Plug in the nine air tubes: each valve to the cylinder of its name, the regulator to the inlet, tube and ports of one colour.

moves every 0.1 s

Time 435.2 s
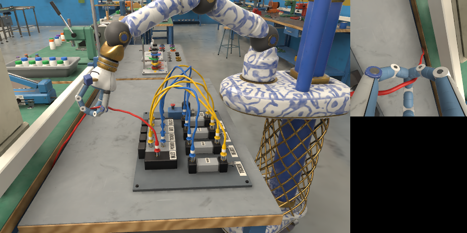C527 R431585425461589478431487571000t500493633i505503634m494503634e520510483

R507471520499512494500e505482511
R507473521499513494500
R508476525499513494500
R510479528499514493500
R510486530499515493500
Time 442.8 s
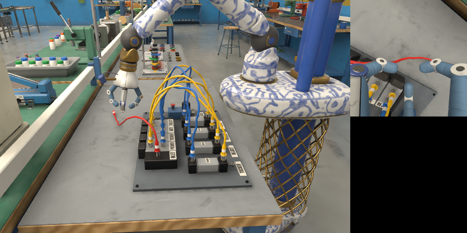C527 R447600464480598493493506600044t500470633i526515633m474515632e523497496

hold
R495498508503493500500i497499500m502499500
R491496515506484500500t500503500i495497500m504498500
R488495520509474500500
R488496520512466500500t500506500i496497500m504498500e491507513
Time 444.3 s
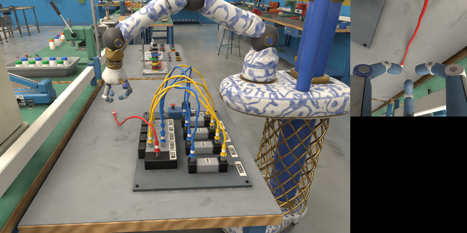C527 R435600487485596523402489481029t500477633i519511633m481511633e514509503

R494507514514464490500i501500500
R494508513514464490500
R494510513514465489500
R494510513514465488500
R494512513515465486500
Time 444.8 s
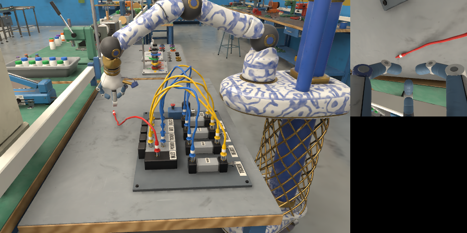C527 R432604495485592537434519427029t500477633i520511633m481511633e511517502

R494514513515466485500
R495518513514467485500e492522498
R495519513513470485500e494522499
R496518512511477488500e496520498
R497514508507485492500
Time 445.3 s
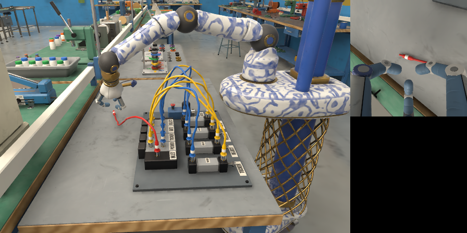C527 R430613502486585550485548414029t500477633i520511633m481511633e507528500

R499508505504492497500
hold
R500500500
hold
R500500501500499499500
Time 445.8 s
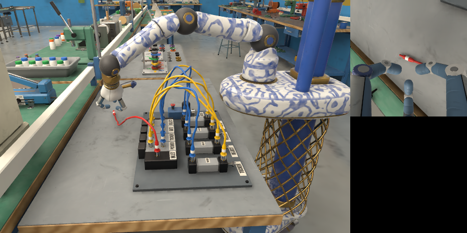C527 R429614502485585551490550414029t500477633i520511633m481511633e507529500

R498502506501495497500
R496506512502490494500
R496509514502485491500
R496510513503483490500
R497513512503485492500
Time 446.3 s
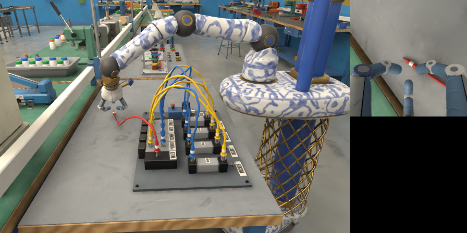C527 R428618508485585551515553417029t500477633i520511633m481511633e506532503

R497516509502488494500
R498515507501493496500
R499513505
R499513503
R500513501
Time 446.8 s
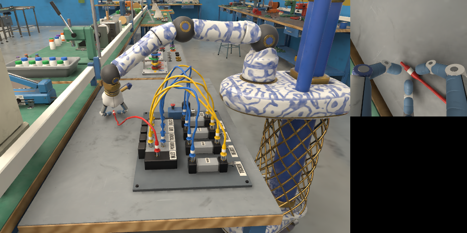C527 R427626511485585551525553419029t500477633i520511633m481511633e505537504

R500511500
R500506500t500503500i497499500m502499500
Rt500506500i496499501m504499501
R500505501i496500501
Rt500504500i496500501m504500501
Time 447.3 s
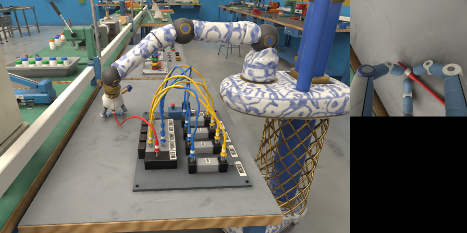C527 R427628511484585550525553419020t500482633i517507632m484507632e505539504

Rt500504500i495500501m504500501
Rt500499500i495500501m505500501
Ri495499501m505499501
Ri495498500m505499500
Rt500500499i499501500m501501500
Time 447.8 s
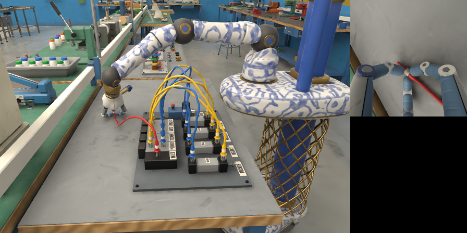C527 R427628511484585550525553419013t500482633i512505633m488505633e505539504

Rt500503499i497500498m503501498
Rt500504498i495499497m505500497
R501499501
R500495501
R500490501i495499497m506499497
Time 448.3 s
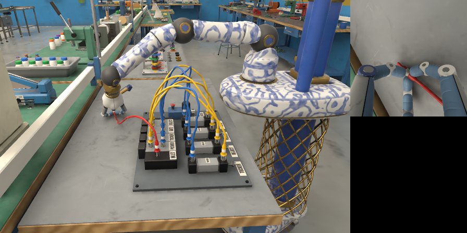C527 R427627511484585551525553419010t500486631i512505632m488505632e505538504

R500485500t500502499i494499496
R500483500m507498496
R500482500t500502499i493498495m507498495
R500487500i492498495m508498495
hold
